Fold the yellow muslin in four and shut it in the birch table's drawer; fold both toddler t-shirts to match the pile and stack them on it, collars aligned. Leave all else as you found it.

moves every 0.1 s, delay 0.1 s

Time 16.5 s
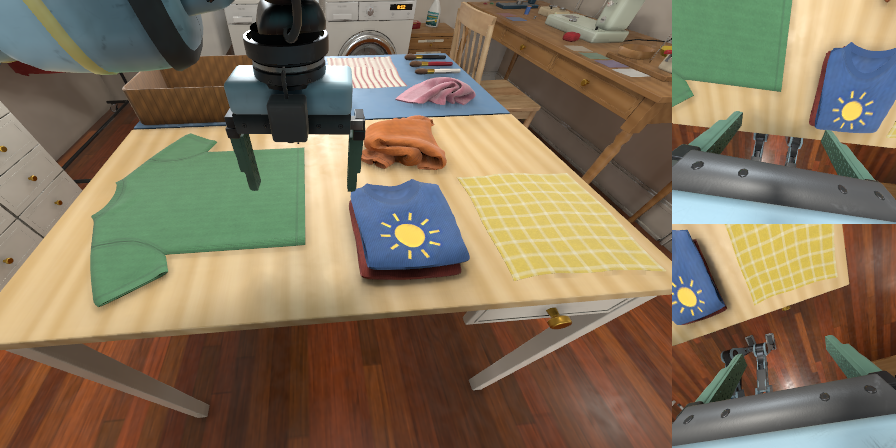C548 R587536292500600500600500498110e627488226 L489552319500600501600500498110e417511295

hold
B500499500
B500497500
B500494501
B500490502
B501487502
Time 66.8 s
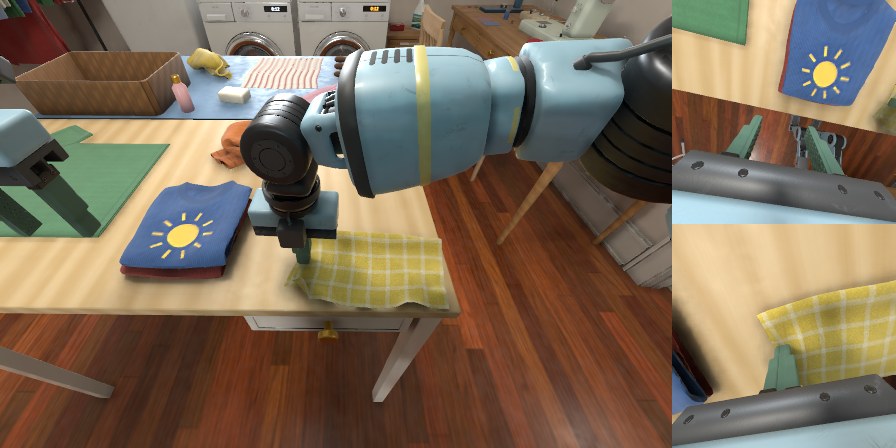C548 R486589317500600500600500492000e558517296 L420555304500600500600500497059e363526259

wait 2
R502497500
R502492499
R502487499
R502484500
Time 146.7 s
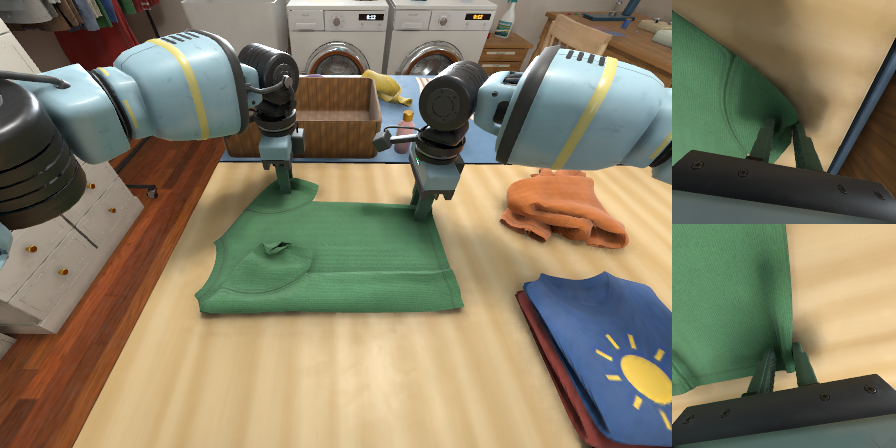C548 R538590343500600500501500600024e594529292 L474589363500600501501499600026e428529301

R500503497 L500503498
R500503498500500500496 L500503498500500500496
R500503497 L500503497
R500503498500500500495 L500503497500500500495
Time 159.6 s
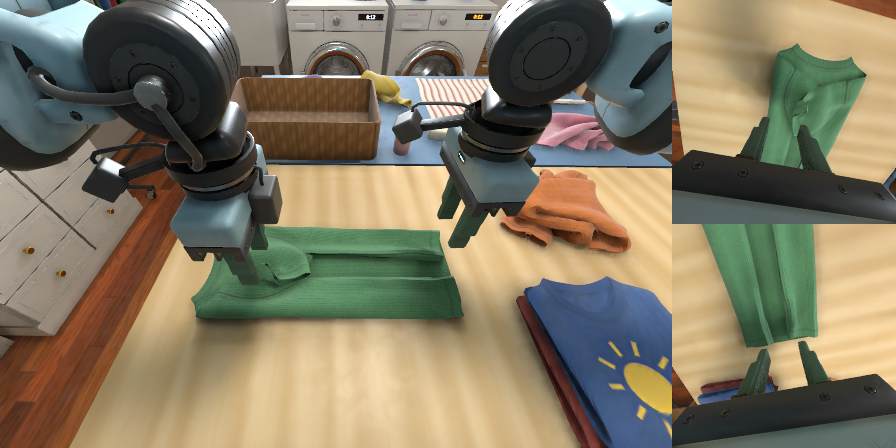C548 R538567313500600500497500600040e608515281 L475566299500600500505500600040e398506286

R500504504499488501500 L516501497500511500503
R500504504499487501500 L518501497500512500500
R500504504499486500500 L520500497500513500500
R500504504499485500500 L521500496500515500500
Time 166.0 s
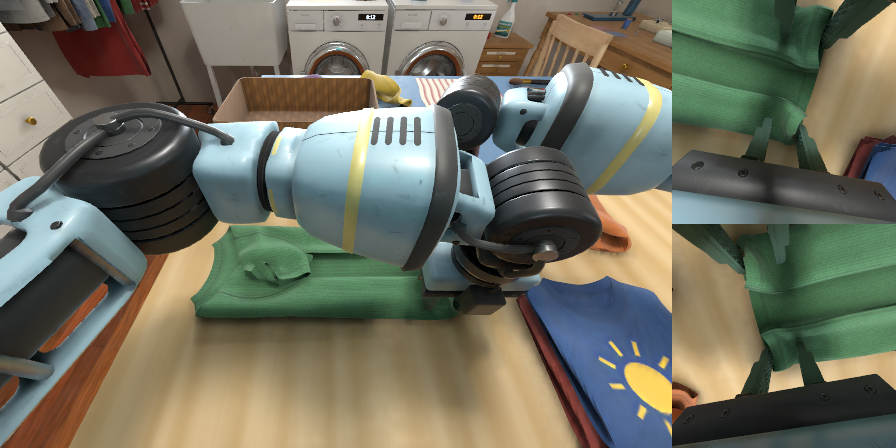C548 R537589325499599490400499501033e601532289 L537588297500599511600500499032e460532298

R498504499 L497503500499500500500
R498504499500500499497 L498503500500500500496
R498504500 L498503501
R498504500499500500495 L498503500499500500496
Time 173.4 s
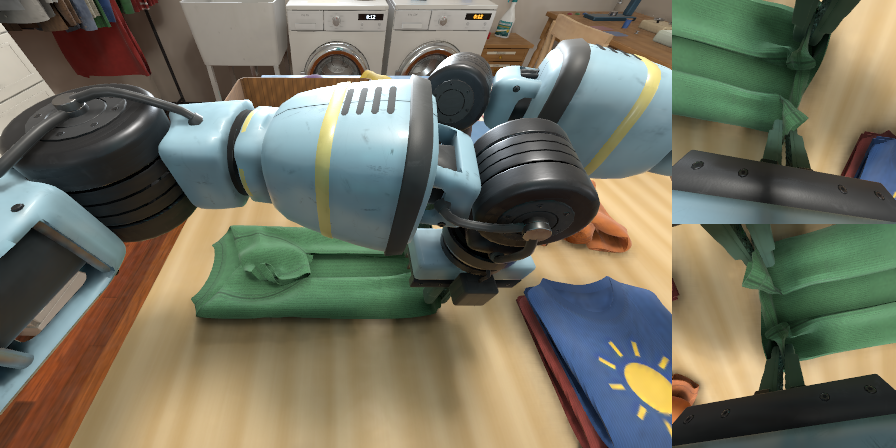C548 R533582325500599489400500501005e598529290 L532582297500599510600500499007e456529298

R499479500 L499479500
R499478500 L499478500
R499476500500500499500 L498477501
R499472500 L499473501500499499500
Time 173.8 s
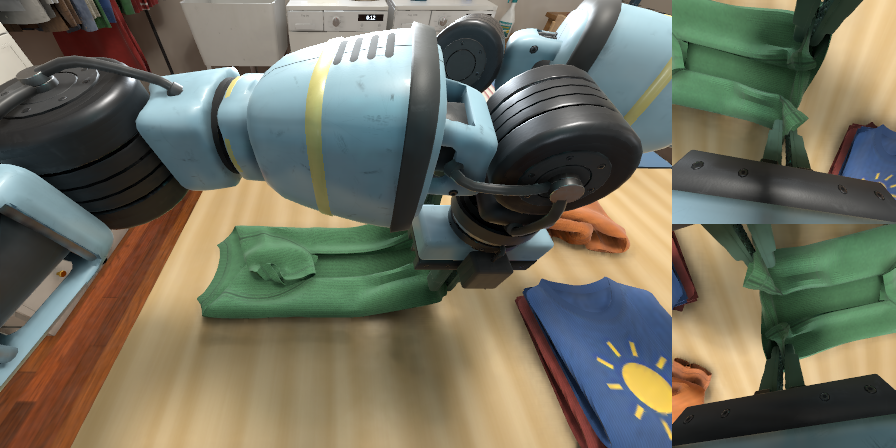C548 R532573325500599489400500501005e597524290 L532573297500599510600500499007e455525298

R498470500500500499500 L499471500
R498469500500500498500 L498469500500500499500
R498469500e491482499 L498468500500500498500
R499469501500500498500e491481498 L498468500500500498500
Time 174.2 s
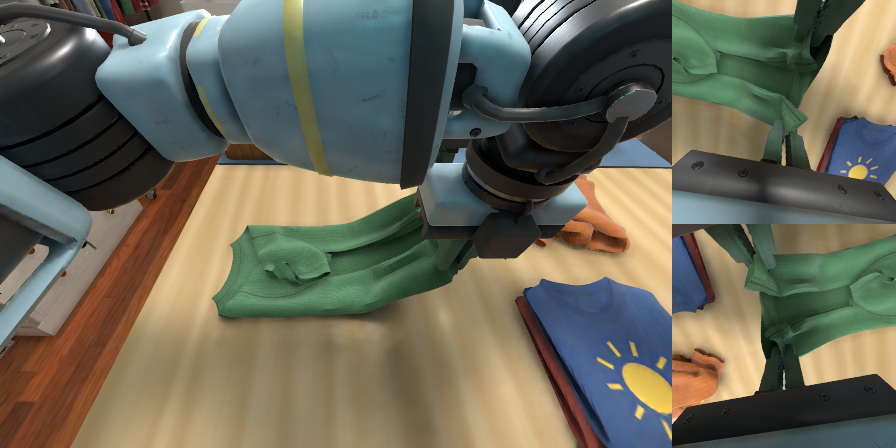C548 R531559325502599489400502501005e593517289 L531559297502599510600498499007e454517297

R498470500500500498500e491477496 L499470500
R499473500e492475495 L499473500500500499500e498479493
R499476500500500499500e492480495 L499476500e496476493
R499481500500501498500 L499480501500500499500e496483494
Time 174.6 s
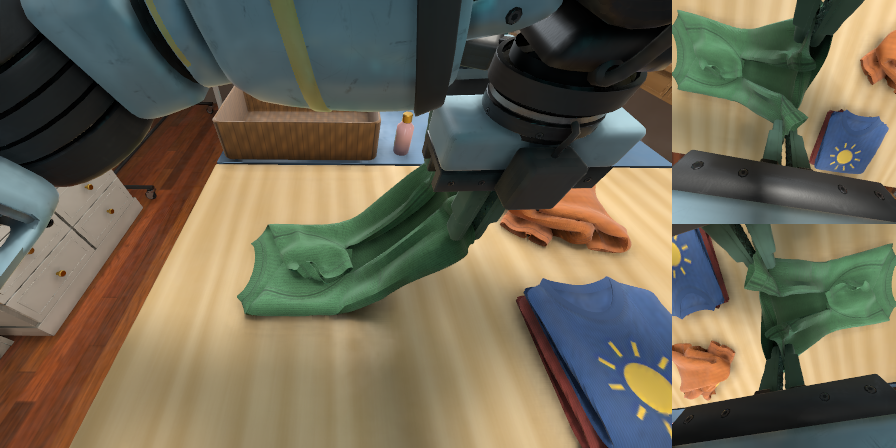C548 R531547325504599489400504501005e591509288 L531547297504599510600496499007e454511295

R499485500 L499485501500500499500e498489496
R500492500 L500492500500500499500
R500497500
hold
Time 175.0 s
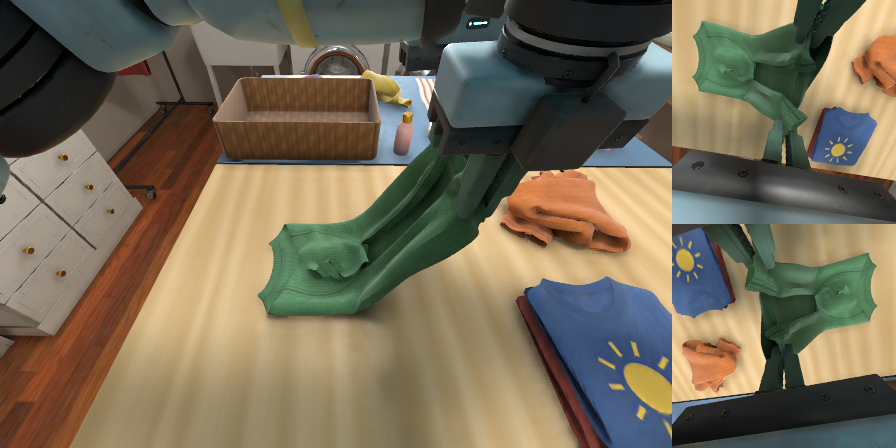C548 R531540325505599489400505501005e588505287 L530540297505599510600495499007e453505293

hold
hold
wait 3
R499505501 L499505502
R498509503 L497510503
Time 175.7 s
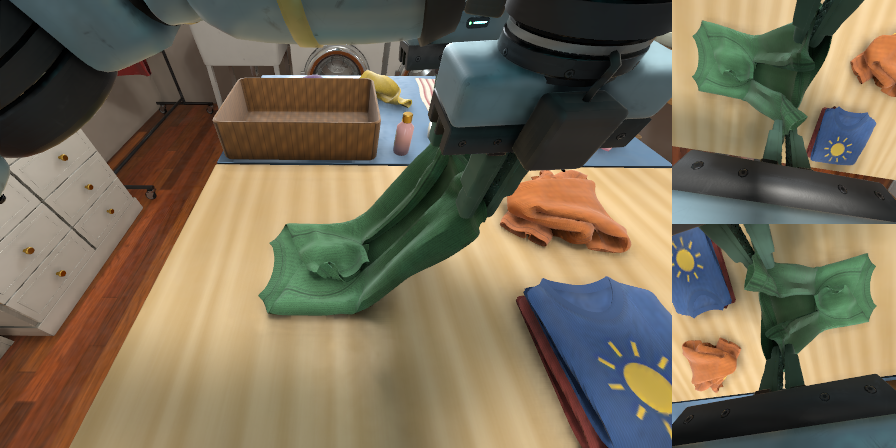C548 R530541325505599489400505501005e588505287 L530541297505599510600495499007e452506293

R497513504 L496513504
R496514504 L496514503
R496514503 L496514502
R495512502 L495512502
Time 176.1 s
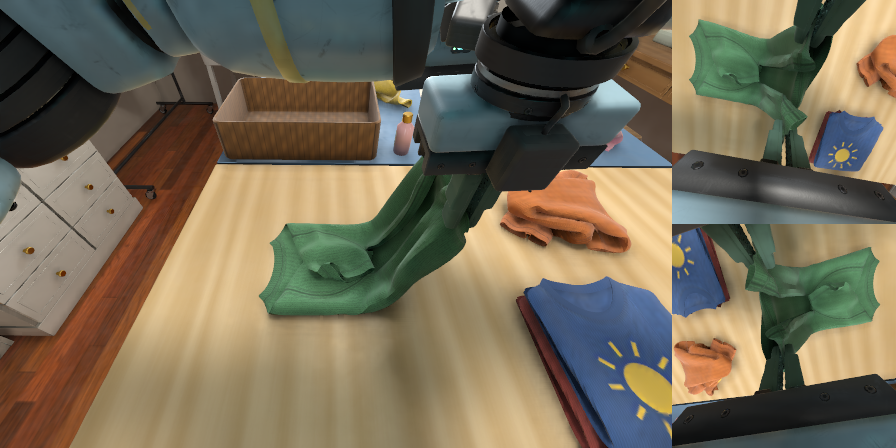C548 R529547327505599489400505501005e587508289 L528547299505599510600495499007e450509295

R493510501 L493510502
R491508501 L491508501
R488506501500500499500 L489507500500500499500
R486505500500500498500 L486506500500500498500
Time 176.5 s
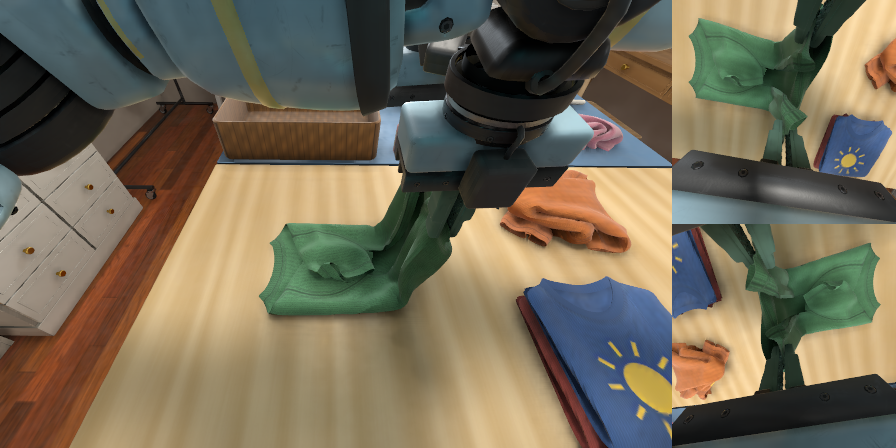C548 R525551327506599489400506502005e584510291 L525551299506599510600494499007e446511296

R485506500500500498500e485497503 L484505500500500498500
R484506500501499498500 L483505500500500498500
R483506500501500498500 L483506500499500498500
R482507500500500498500 L483507500499500498500
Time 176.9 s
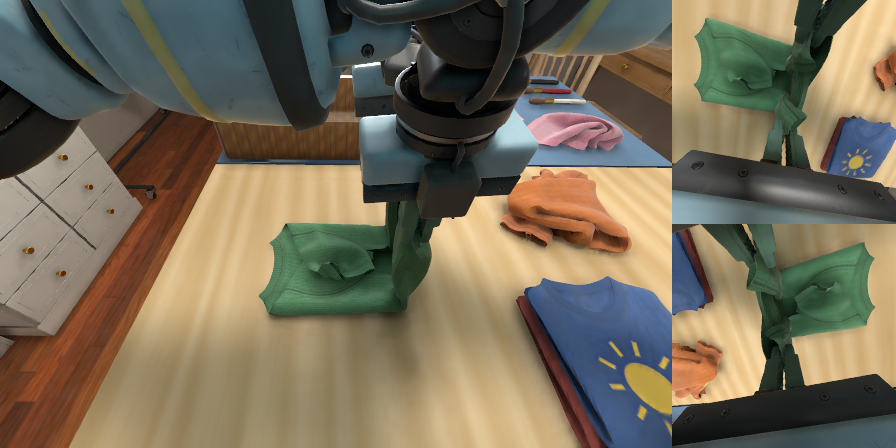C548 R518553327509599490400509501005e578509292 L518553299509599510600491499007e437514298

R481510500500500498500 L482510500500500498500
R480512500500500498500 L480513499500500498500
R479514500500500498500 L478515499500500498500
R478516500500500498500 L478515500
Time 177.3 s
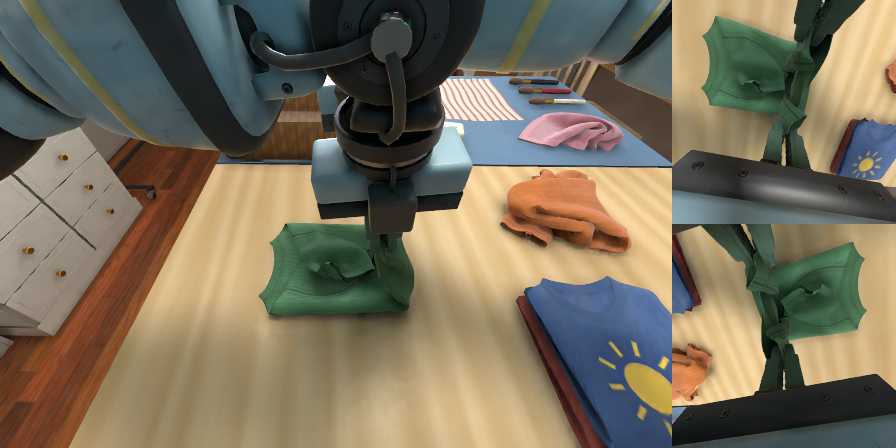C548 R510558327512599489401512501005e569512294 L509558299512599510599488499007e427518299

R481515500e480503503 L481513500499500499500
R485511500500500499500e485502501 L485511500499500499500
R492505500 L492506500
hold
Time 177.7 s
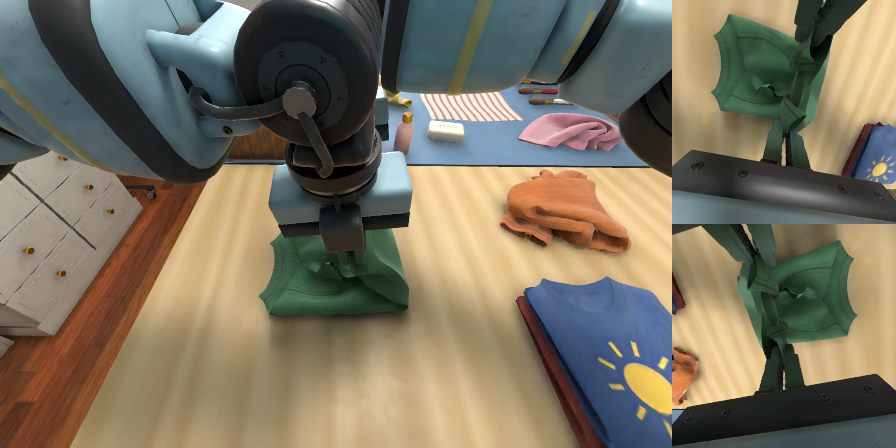C548 R503563327514598489401514501005e563513295 L503563299514599510599486499007e420521299

hold
hold
hold
hold
R494503500500500499500 L493502500
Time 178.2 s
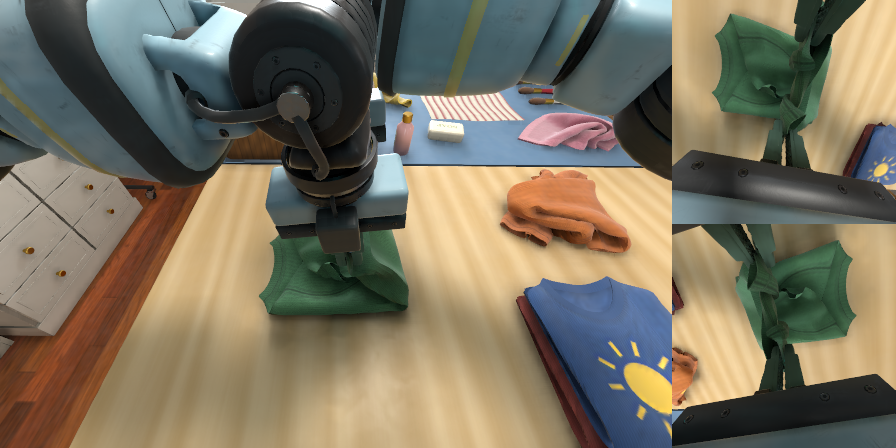C548 R503563327513599489401514501005e562513295 L503563299514599510599486499007e419522298

R486505500 L486505500500500499500
R480507500 L480507500
R478507500501500499500 L478508500500500499500
R479508500 L479509500500500499500
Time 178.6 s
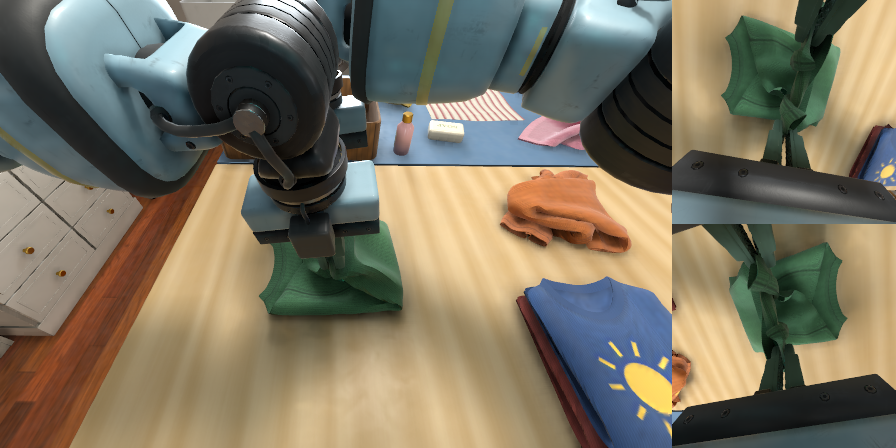C548 R496566327515598489401515501005e555515296 L495565299515598510599485499007e411525297

R481509500 L481509500e477504493
R483512500 L483510500
R485513500 L485512500
R487515500 L486516499
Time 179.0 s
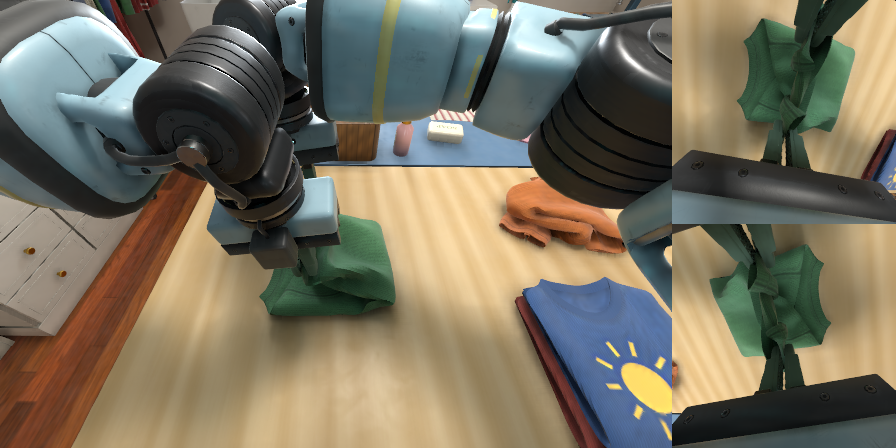C548 R488571328515598490401515501005e547519296 L488571300516598510599484499007e403528295

R487516500 L487516500
R488516500 L489516500
R489515500 L490515500
R492512500 L491513500
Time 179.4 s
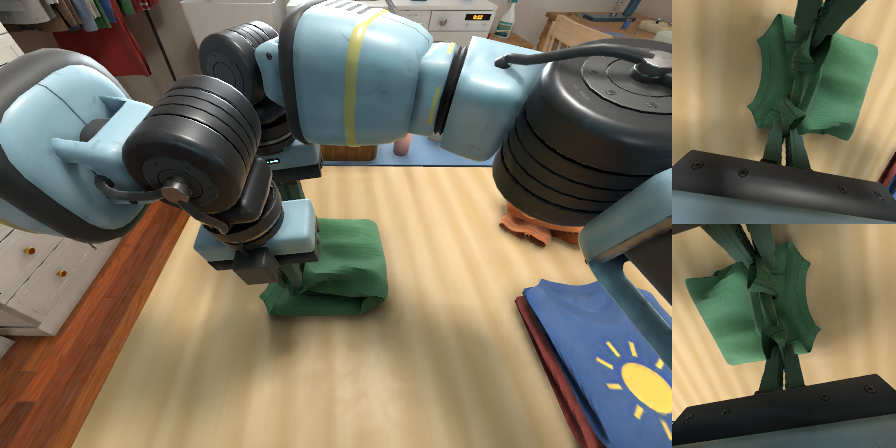C548 R484577328515598490401515501005e543522295 L483577300515598510599485499007e399531293

R494509500 L494510499
R497505500 L497505500
L499501500
hold
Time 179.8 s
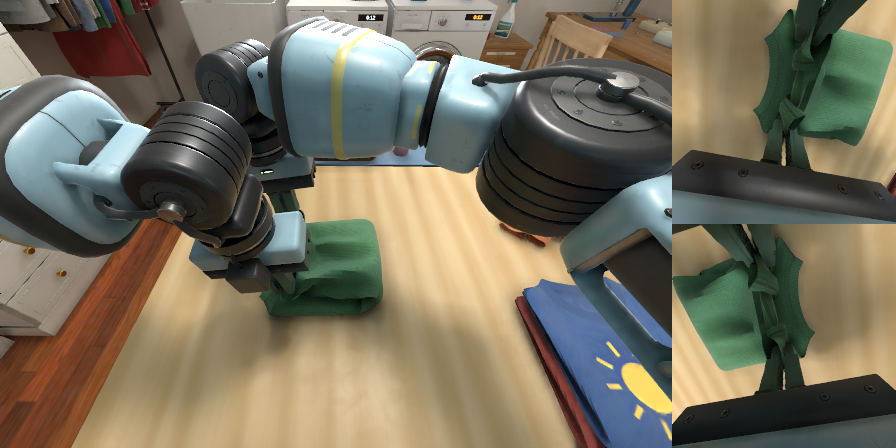C548 R481580328515598490401515501005e540525295 L481580300515598510599485499007e396534292

R500500500
R500501500 L500501500
R500504500 L500504500
R500507500 L500507500
R500508500 L500508500
R500507500500500500510 L500508500500500500503
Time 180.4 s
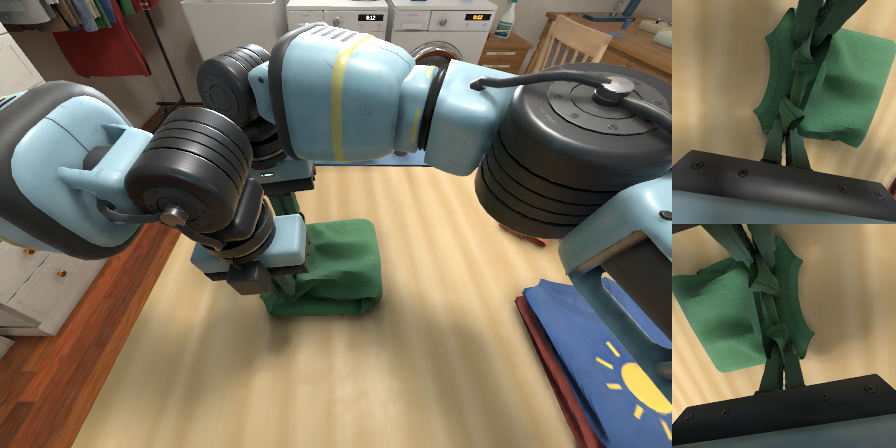C548 R481582328515598490401515501005e540526295 L481582300515598510599485499007e396535292

R500505500500500500505 L499505499
R499504500 L499503500500500500497
R499502500500500500497e499506501
Re499510502
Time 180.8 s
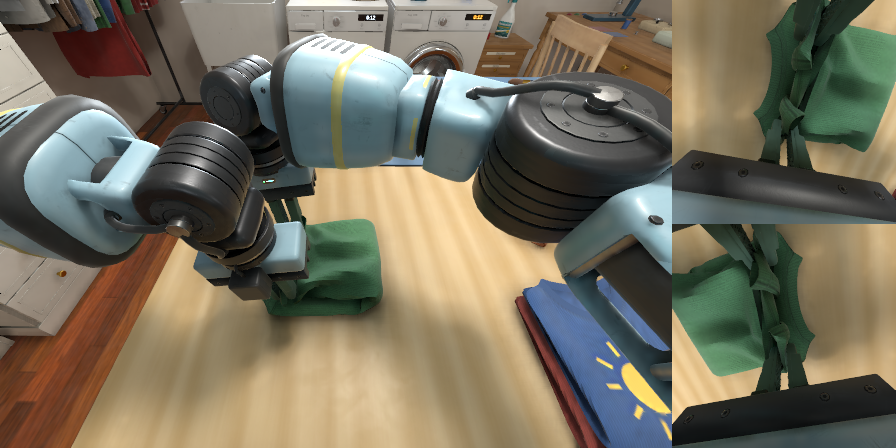C548 R481584328515598490401515501007e540528296 L481584300515598510599485499007e396537292

R500500500500500500511e500512502 L500499500500500500511
R499499500e501507500 L499499500
R498501500500500501500 L498501500500500501500
R495501500500500502500 L496502500500500502500
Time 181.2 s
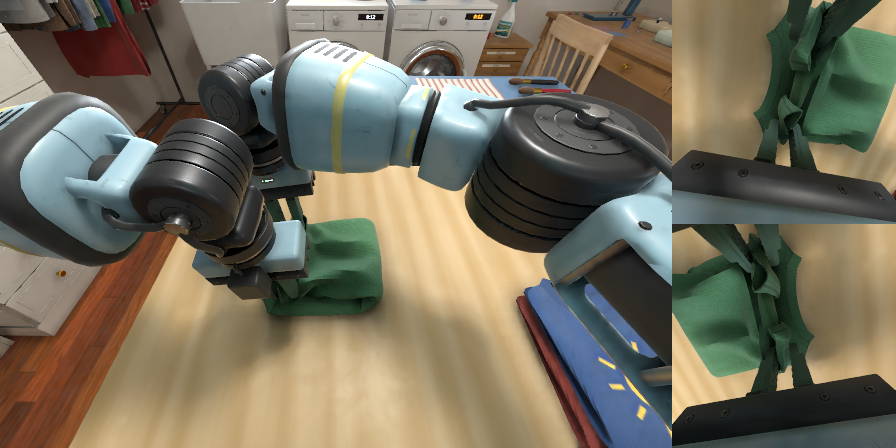C548 R481584327515598490401515501018e540531296 L481583300515598510599485499018e395536291

R493501500500500503500 L493501500500500503500
R490501500500500504500 L489501500500500504500
R487501500500500504500 L487501500500500505500e497493498
R486501500500500505500 L486501500500500505500
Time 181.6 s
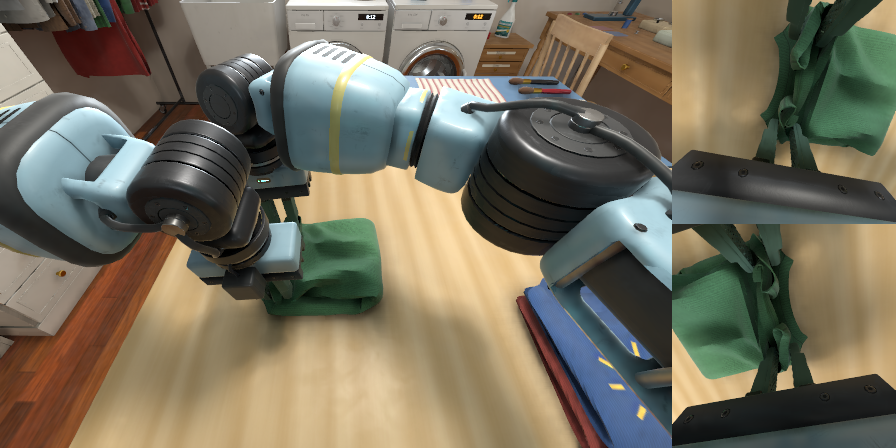C548 R478584327511599490401511501018e539531296 L478584300511599510599489499018e395535291

R486500500500500505500 L485500500500500505500
R487500500500500505500 L487500500500500504500
R489501500500500504500 L490500500500500504500
R494497500500500503500 L494497500500500503500
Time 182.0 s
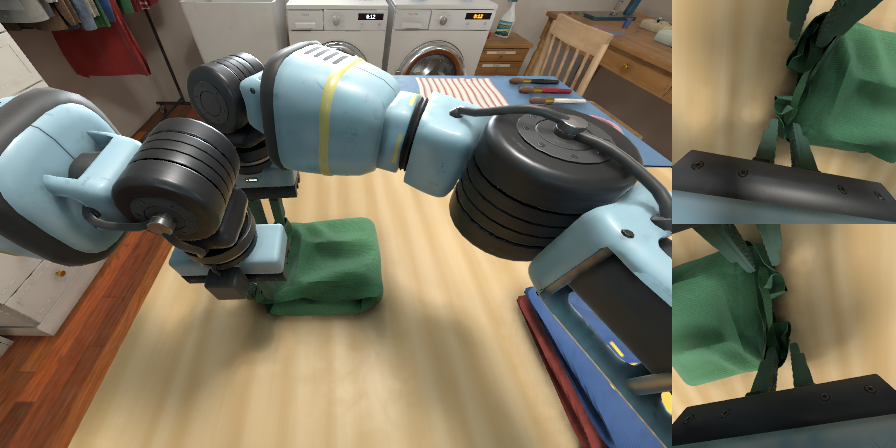C548 R472584327504599490400504501018e537532295 L472584299504599510600496499018e392533290

R497491500500500502500e499502500 L497492500500500502503
R499489500e499502500 L499485500500500502500
R499494500500500501500 L499480500
L499484500
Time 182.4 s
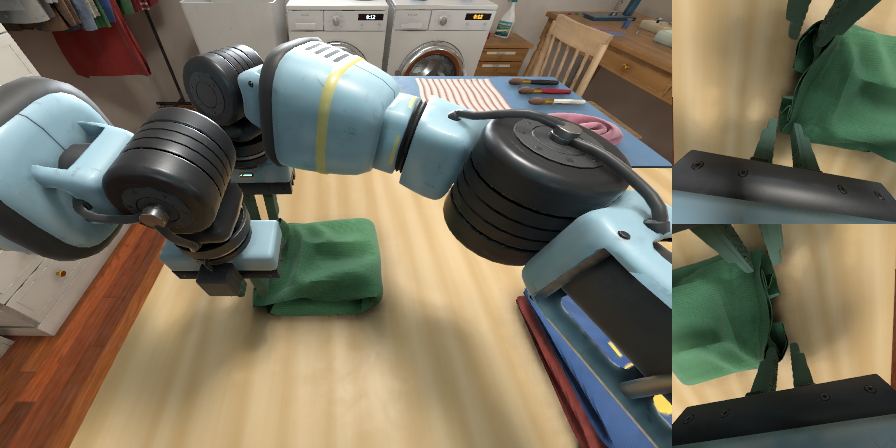C548 R470581327501599489400501501018e536533295 L470580300500599510600500499021e393530290

L500492501
hold
hold
hold
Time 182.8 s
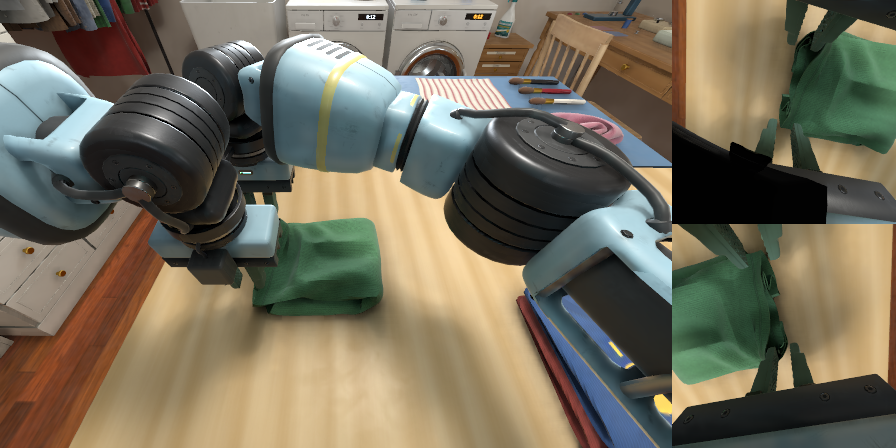C548 R470581328500599490400500501018e537533295 L470576300500599510600500499021e393528289

R497501500500500504500 L499498499500500502500
R494501500500499508500 L498494499501500504500
R492501500500499511500 L497492499501500505500
R491501499500500512500 L497490498500501506500
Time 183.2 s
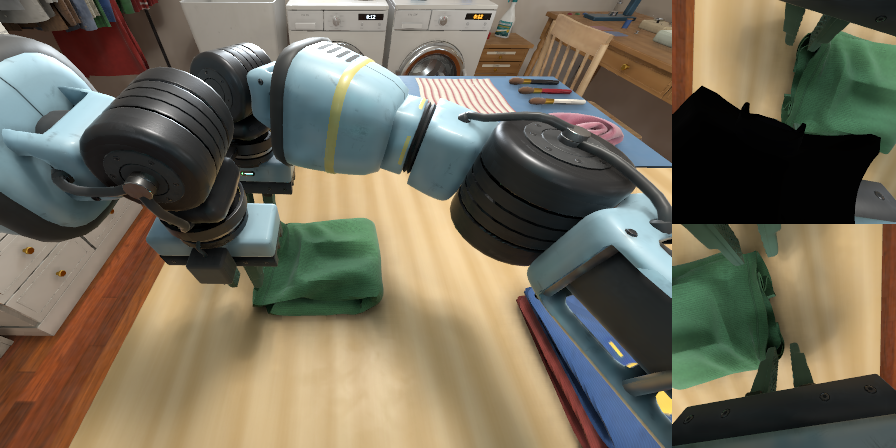C548 R468581328490599490400490501018e540535296 L469574299495599511600505499021e395526290

R492502499500500511500 L497490498500501505500
R494500500500500509500 L497489498500500504503
R497494500500500505500 L498487497500500503500
R499487500500500503500 L499486497500500502503
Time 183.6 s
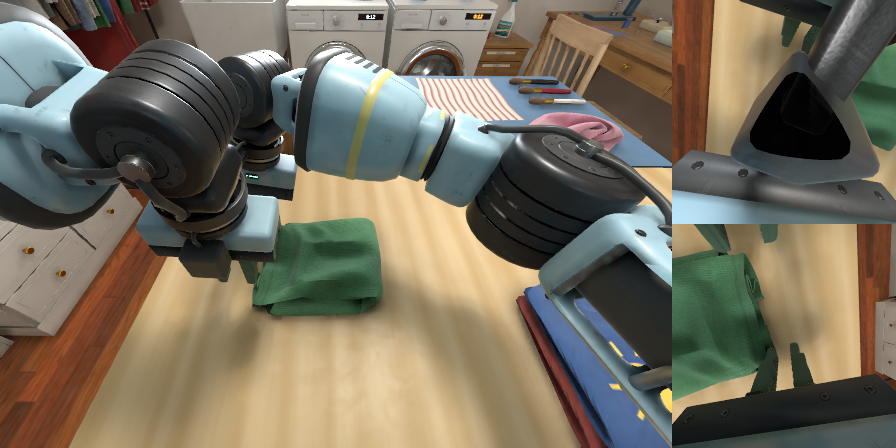C548 R465581327478597490402478501018e545538297 L468569298489599511599511499024e397523291

R500479500 L500485497e502487498
R501475500 L500485497500500501504e503483497
R501475500 L500487498e503485497
R501480500 L500490498
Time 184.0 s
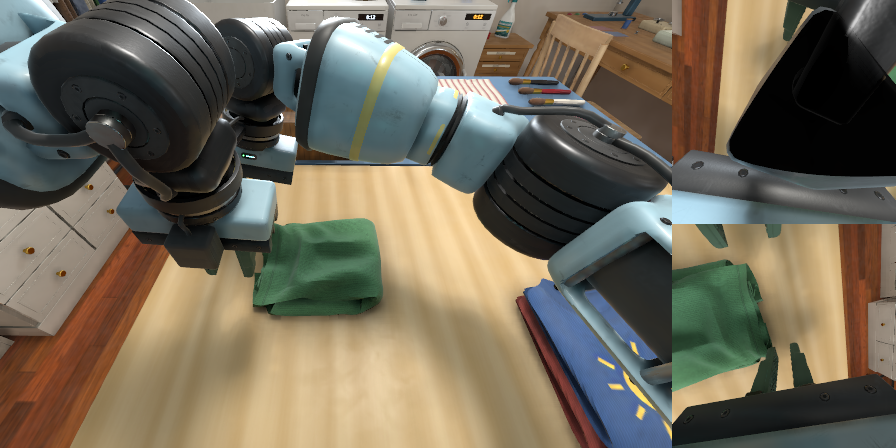C548 R466571328476597490403476501018e545533297 L468563297488599511599512499030e398517290

R500489500 L500494499
R500495500500500501500
R500500500
hold
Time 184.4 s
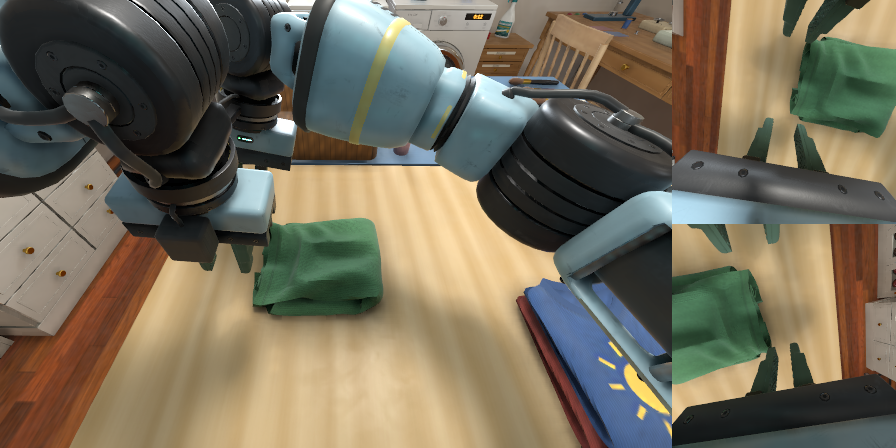C548 R466568328476597490403476501018e545532297 L468562297488599511599512499030e398516290

hold
hold
R508495501500500498507 L503500500500500499500
R516489502500500496512e508489500 L506500501500500498503
R523485503500500495500e510486501 L507499502500500498500
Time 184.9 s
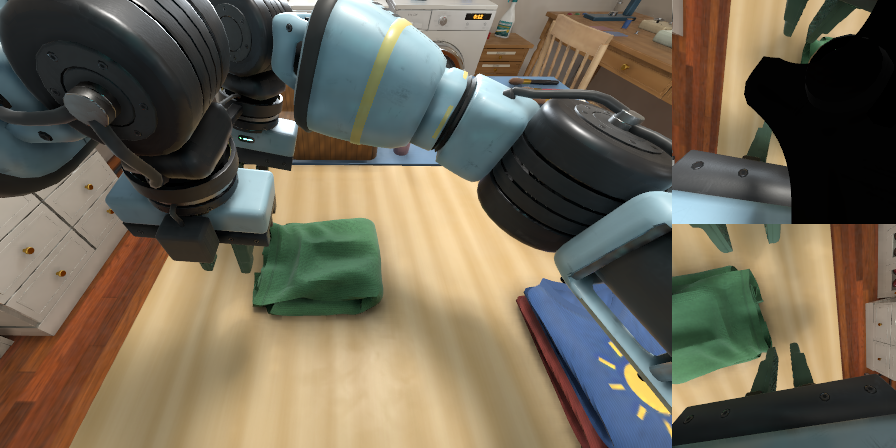C548 R467567328477597490403477501022e546531297 L468562297489599511599512499030e398516290

R527484503500500495500e515488501 L508499502500500497503
R531487502500501495500e519490502 L509499502500500497500
R534488500500502495503 L510498502500500496500
R538489499501504495500 L510498502500500496500
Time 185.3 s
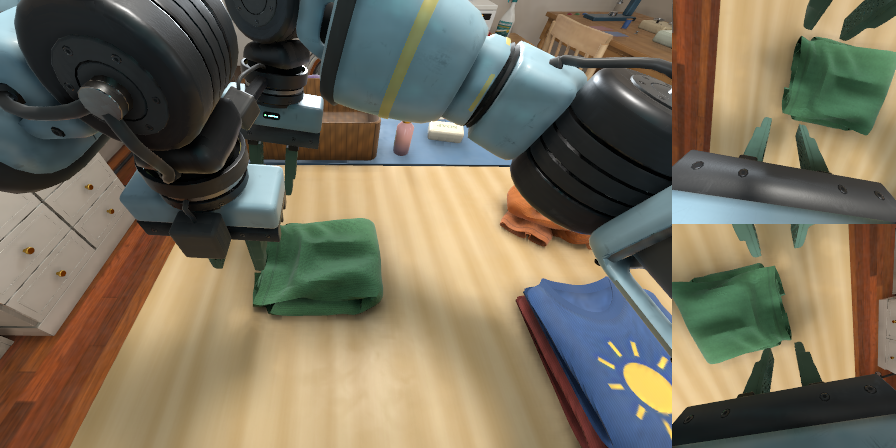C548 R478561329484598490401484501030e552526298 L472562298492599511600508498035e399516290

R542489498502506495500 L510499502500500497503
R546489498502507494500 L511499503500500497500
R548490498502508494503e539487495 L512499503500500497500e503500502
R549490498502509495500e542479490 L512500503e508500504
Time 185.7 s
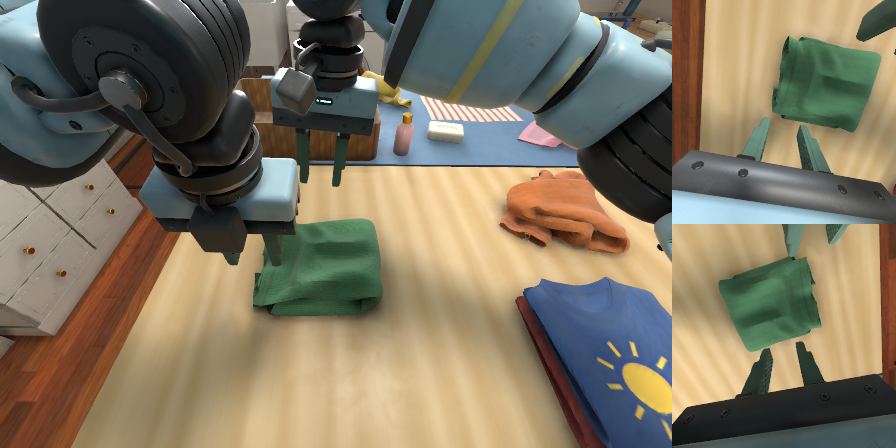C548 R499556328492600494401492510036e571523297 L477561299498599511600502498038e402517292

R551490497502511495500e543478487 L512500503500500499503
R550491496502511496500e540486487 L513500504
R548494496502511496504e539494486 L513502504
R546495496501511497500e534497487 L514504505499500499500
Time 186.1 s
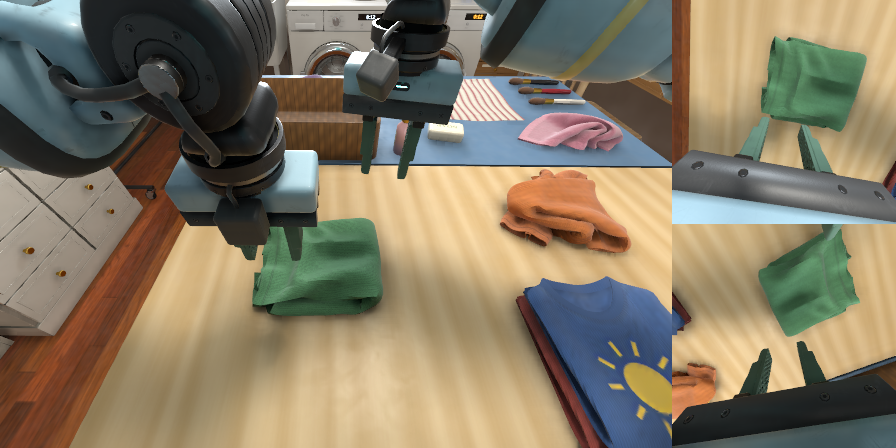C548 R517552326497600498403497524036e585516293 L481561300500599511600501498041e405517293

R543495496500511498500e533494484 L516505507499500499504
R540496494500512499500e533495482 L517506508499500500500
R539497491500513500503e532499482 L519507508498500500500
R538498487500514500500e532503481 L519508508
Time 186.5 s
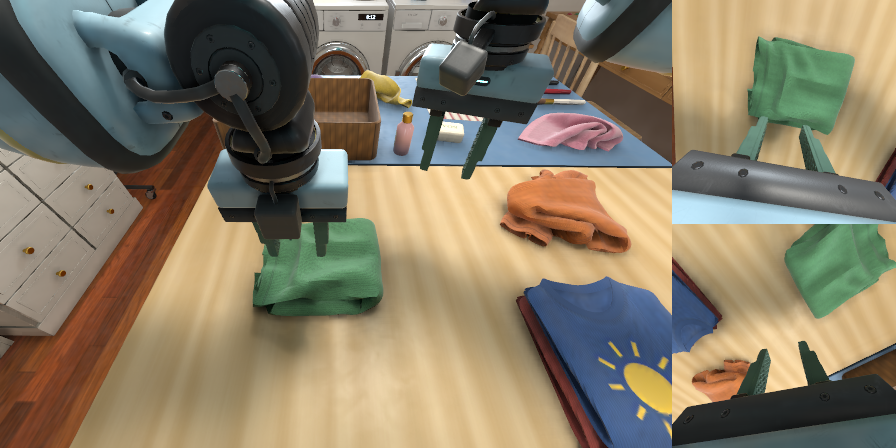C548 R538550324500600500409500542043e604515283 L489563303500600509600500498045e414518296

R539497483500516500500e533501477 L520509509498500500500
R539498480500517499500 L520509509
R538498478500518499500 L520509509498500500504
R537498476499519500500 L519509509498500500500
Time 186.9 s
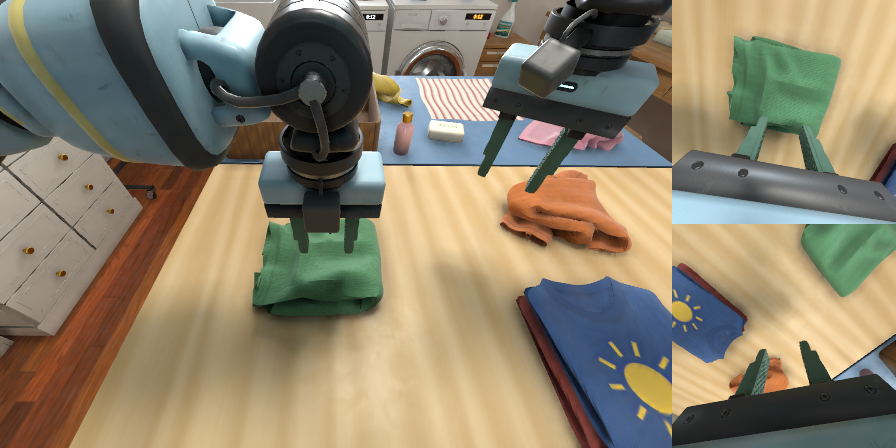C548 R555549316500600500422500563043e618516273 L498567307500600506600500499045e422520299

R535498475499519500504 L518509509498500500500
R533498475500518500500 L518509508
R530498476500516500503e523504470 L516509507499500500503
R527499478500515500500e519503472 L514508507498500500500
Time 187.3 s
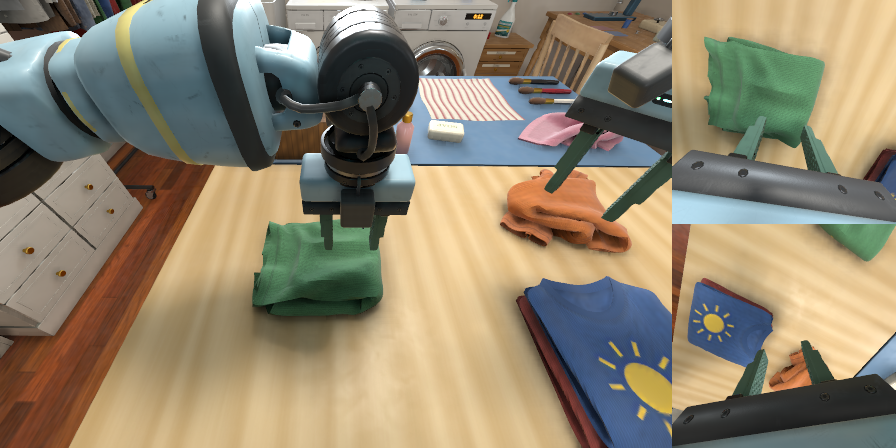C548 R570548305500600500442500582048e629518260 L506570310500600503600500499052e430523300

R524499481499513500500e516504475 L512506507
R519499485499511500500 L510505505499500500500
R515499489500508500500 L508504503
R508499494500504500500 L505502502
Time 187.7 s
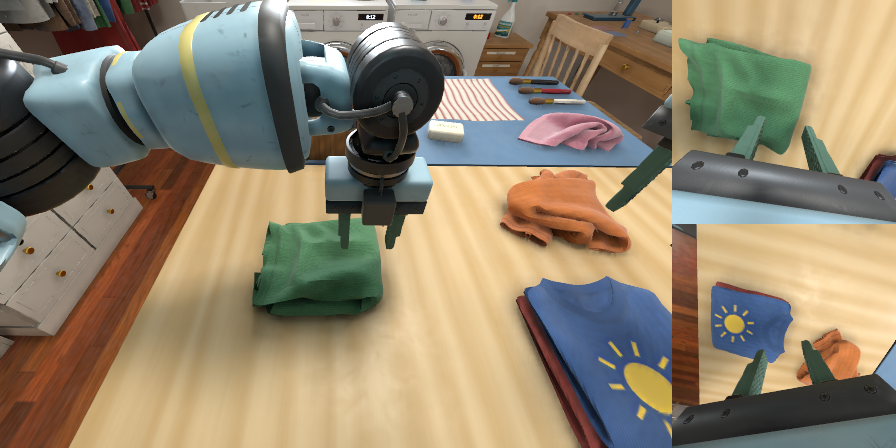C548 R579548297500600500458500591048e635520250 L511573313499600500600501499052e435525300

R503500498 L502501501500500500503
L500500500
hold
hold
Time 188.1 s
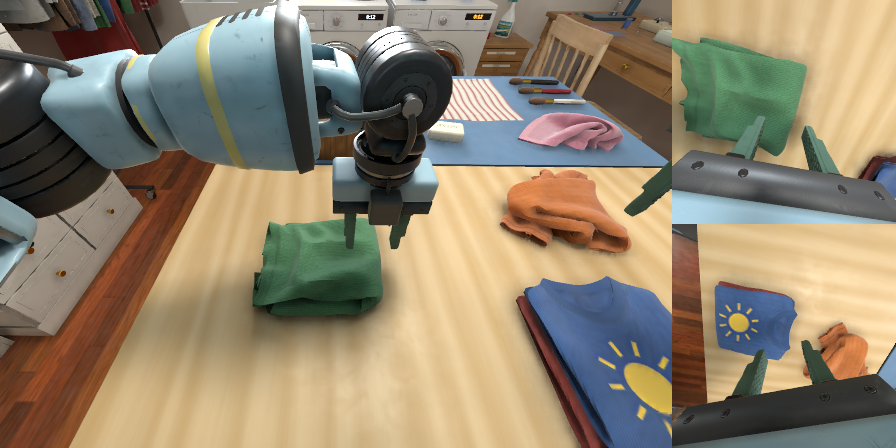C548 R581548296500600500460500592048e635521250 L512573313499600500600501499052e436525300

L500500500500500500503
hold
hold
hold
L500503500
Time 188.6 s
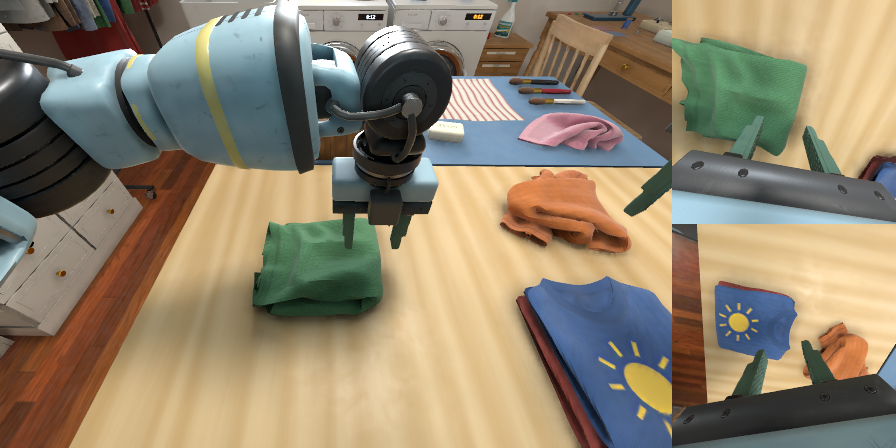C548 R581548296500600500460500592048e635521250 L512573313499600500600501499055e436525301

L500506500
L500509500
L500510500
L500511500
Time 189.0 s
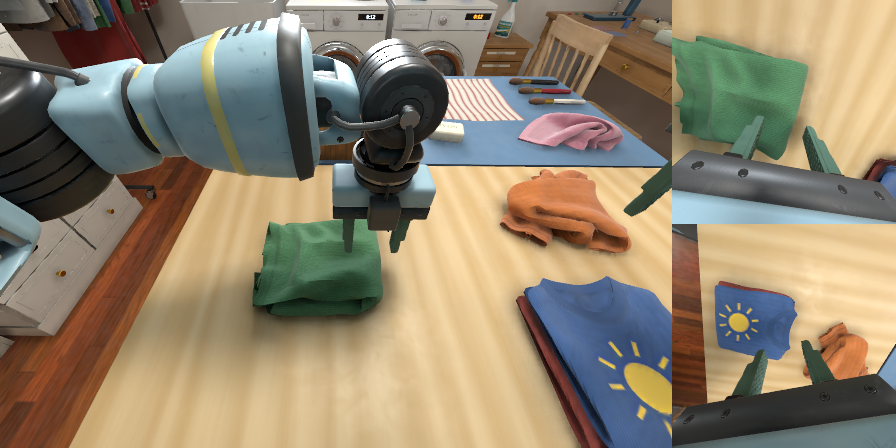C548 R581548296500600500460500592048e635521250 L512577313499600500600501499055e436527301

L500512500
L500513500
L500513500
L500513500
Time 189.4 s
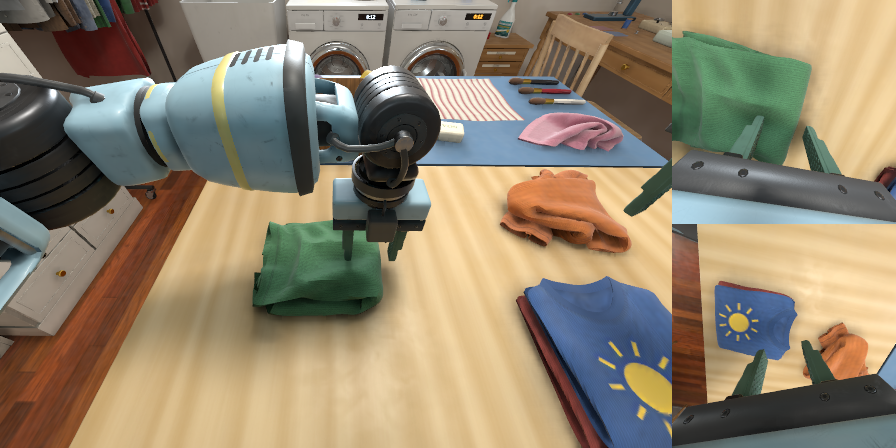C548 R581548296500600500460500592048e635521250 L512582313499600500600501499055e436530301

L500512500
L499511500
L500509500
L500508500
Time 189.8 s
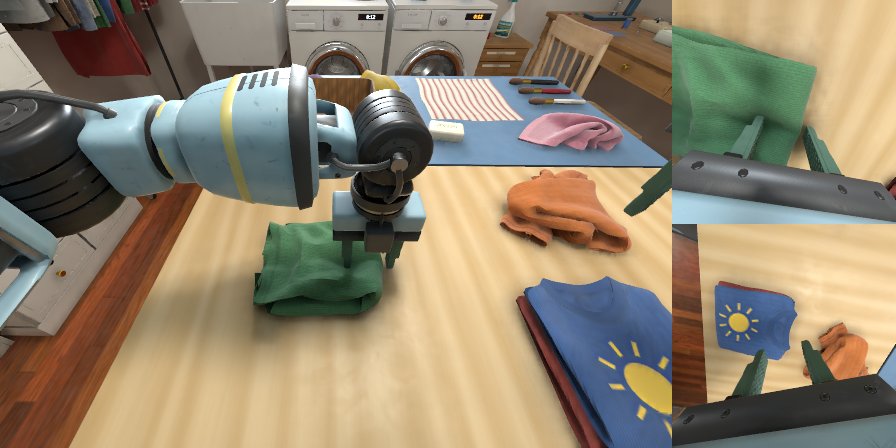C548 R581548296500600500460500592048e635521250 L511587313499600500600501499055e436532301

L500507500
hold
hold
hold
L499505500
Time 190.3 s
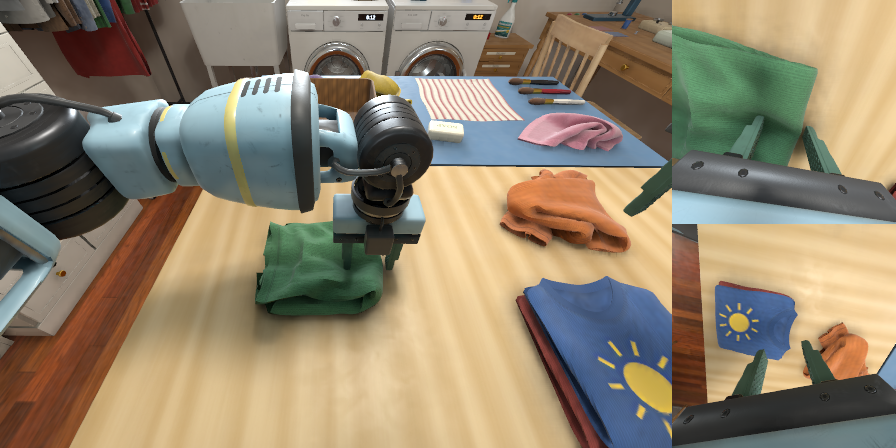C548 R581548296500600500460500592048e635521250 L512587313499600501600501499055e436532301

L498505500500500499494
L497505500
L497505500500500499490
L498505500
L498505500499500499494
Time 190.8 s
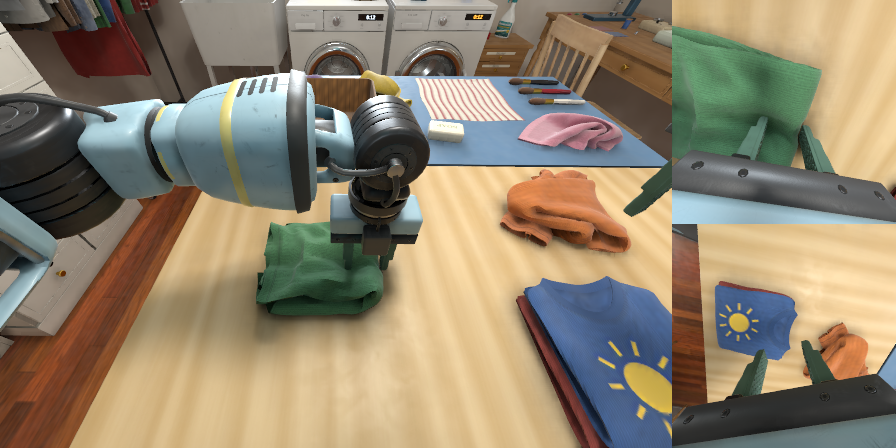C548 R581548296500600500460500592048e635521250 L511587313499600501600501499044e435532302

L498505500
L498505500500500499494
L498505500
L498505500500500499495
